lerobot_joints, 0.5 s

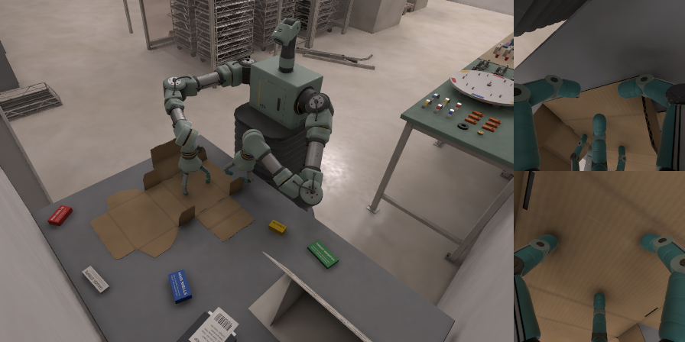R joints 90 14 -101 85 -116 93 134, 520 -26 17, 0 1 -100, 1 100 1, 109, tips 0 -63 146, 55 30 147, -53 31 147. L joints 52 34 -53 133 -146 123 132, 355 80 42, 0 -35 -94, 1 94 -35, 48, tips 0 32 132, 28 -16 133, -27 -16 133. Torso joints 288. Base. Camera 1033 838 976, -54 -51 -67, -72 69 5
{"right_j1.pos": 90.3, "right_j2.pos": 14.2, "right_j3.pos": -101.5, "right_j4.pos": 85.5, "right_j5.pos": -116.5, "right_j6.pos": 93.0, "right_j7.pos": 133.7, "right_grip.pos": 77, "right_thumb_x.pos": 0.0, "right_thumb_y.pos": -63.1, "right_thumb_z.pos": 146.3, "right_index_x.pos": 54.8, "right_index_y.pos": 30.5, "right_index_z.pos": 146.8, "right_middle_x.pos": -53.2, "right_middle_y.pos": 30.9, "right_middle_z.pos": 146.8, "left_j1.pos": 52.4, "left_j2.pos": 34.4, "left_j3.pos": -52.8, "left_j4.pos": 133.0, "left_j5.pos": -146.2, "left_j6.pos": 123.2, "left_j7.pos": 131.5, "left_grip.pos": 34, "left_thumb_x.pos": 0.0, "left_thumb_y.pos": 32.1, "left_thumb_z.pos": 132.4, "left_index_x.pos": 28.2, "left_index_y.pos": -16.0, "left_index_z.pos": 132.6, "left_middle_x.pos": -27.3, "left_middle_y.pos": -15.8, "left_middle_z.pos": 132.6, "t1.pos": 287.5, "forward.pos": 0.0, "left.pos": 0.0, "turn_left.pos": 0.0}

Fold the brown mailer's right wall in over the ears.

{"right_j1.pos": 89.2, "right_j2.pos": 13.6, "right_j3.pos": -102.4, "right_j4.pos": 84.8, "right_j5.pos": -117.3, "right_j6.pos": 92.5, "right_j7.pos": 133.9, "right_grip.pos": 79, "right_thumb_x.pos": 0.0, "right_thumb_y.pos": -62.7, "right_thumb_z.pos": 146.6, "right_index_x.pos": 53.7, "right_index_y.pos": 34.5, "right_index_z.pos": 147.8, "right_middle_x.pos": -58.4, "right_middle_y.pos": 33.8, "right_middle_z.pos": 146.7, "left_j1.pos": 54.8, "left_j2.pos": 33.7, "left_j3.pos": -52.3, "left_j4.pos": 129.6, "left_j5.pos": -144.5, "left_j6.pos": 123.6, "left_j7.pos": 129.7, "left_grip.pos": 34, "left_thumb_x.pos": 0.0, "left_thumb_y.pos": 32.2, "left_thumb_z.pos": 132.3, "left_index_x.pos": 28.0, "left_index_y.pos": -15.9, "left_index_z.pos": 132.4, "left_middle_x.pos": -27.3, "left_middle_y.pos": -15.9, "left_middle_z.pos": 132.5, "t1.pos": 287.0, "forward.pos": 0.2, "left.pos": 0.2, "turn_left.pos": 0.0}
